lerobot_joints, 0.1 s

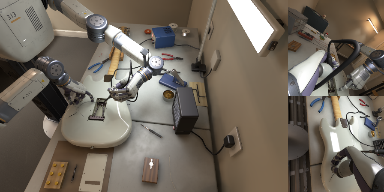R joints 60 52 -74 133 65 -86 18, 359 -162 102, -18 -38 -91, 49 77 -42, 9, tips 15 33 124, 25 57 126, 7 57 126, -15 124 114, -22 42 51. L joints 74 -14 -99 2 -10 101 152, 541 -112 194, -91 -35 -24, -36 93 -2, 0, tips 14 -49 121, 21 -49 124, 4 -49 123, -12 -59 120, -28 -46 107. Torso joints 641. Base. Camera 806 -482 716, -19 58 -79, 95 31 0
{"right_j1.pos": 60.4, "right_j2.pos": 52.2, "right_j3.pos": -73.9, "right_j4.pos": 132.8, "right_j5.pos": 65.4, "right_j6.pos": -85.5, "right_j7.pos": 17.9, "right_grip.pos": 9, "right_thumb_x.pos": 15.4, "right_thumb_y.pos": 33.4, "right_thumb_z.pos": 124.5, "right_index_x.pos": 24.7, "right_index_y.pos": 56.7, "right_index_z.pos": 126.2, "right_middle_x.pos": 7.3, "right_middle_y.pos": 57.2, "right_middle_z.pos": 125.6, "right_ring_x.pos": -14.5, "right_ring_y.pos": 123.6, "right_ring_z.pos": 114.3, "right_little_x.pos": -21.7, "right_little_y.pos": 42.1, "right_little_z.pos": 50.6, "left_j1.pos": 74.0, "left_j2.pos": -13.9, "left_j3.pos": -98.7, "left_j4.pos": 2.2, "left_j5.pos": -9.7, "left_j6.pos": 100.9, "left_j7.pos": 152.3, "left_grip.pos": 0, "left_thumb_x.pos": 13.8, "left_thumb_y.pos": -49.5, "left_thumb_z.pos": 120.8, "left_index_x.pos": 21.2, "left_index_y.pos": -49.3, "left_index_z.pos": 123.6, "left_middle_x.pos": 4.3, "left_middle_y.pos": -48.6, "left_middle_z.pos": 123.3, "left_ring_x.pos": -12.5, "left_ring_y.pos": -59.0, "left_ring_z.pos": 119.9, "left_little_x.pos": -27.9, "left_little_y.pos": -45.8, "left_little_z.pos": 107.3, "t1.pos": 640.7, "forward.pos": 0.0, "left.pos": 0.0, "turn_left.pos": 0.0}

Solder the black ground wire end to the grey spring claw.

{"right_j1.pos": 60.9, "right_j2.pos": 51.4, "right_j3.pos": -73.8, "right_j4.pos": 131.3, "right_j5.pos": 65.8, "right_j6.pos": -85.6, "right_j7.pos": 17.1, "right_grip.pos": 0, "right_thumb_x.pos": 15.7, "right_thumb_y.pos": 45.1, "right_thumb_z.pos": 120.3, "right_index_x.pos": 23.3, "right_index_y.pos": 51.0, "right_index_z.pos": 124.0, "right_middle_x.pos": 6.7, "right_middle_y.pos": 51.9, "right_middle_z.pos": 123.4, "right_ring_x.pos": -14.7, "right_ring_y.pos": 124.2, "right_ring_z.pos": 114.7, "right_little_x.pos": -21.4, "right_little_y.pos": 41.7, "right_little_z.pos": 50.9, "left_j1.pos": 74.0, "left_j2.pos": -13.6, "left_j3.pos": -98.7, "left_j4.pos": 2.8, "left_j5.pos": -9.7, "left_j6.pos": 100.6, "left_j7.pos": 152.3, "left_grip.pos": 0, "left_thumb_x.pos": 26.9, "left_thumb_y.pos": -81.5, "left_thumb_z.pos": 98.9, "left_index_x.pos": 19.2, "left_index_y.pos": -26.2, "left_index_z.pos": 109.5, "left_middle_x.pos": 4.9, "left_middle_y.pos": -40.6, "left_middle_z.pos": 118.1, "left_ring_x.pos": -11.9, "left_ring_y.pos": -53.2, "left_ring_z.pos": 117.5, "left_little_x.pos": -24.9, "left_little_y.pos": -44.2, "left_little_z.pos": 106.4, "t1.pos": 640.7, "forward.pos": 0.0, "left.pos": -0.1, "turn_left.pos": 0.0}
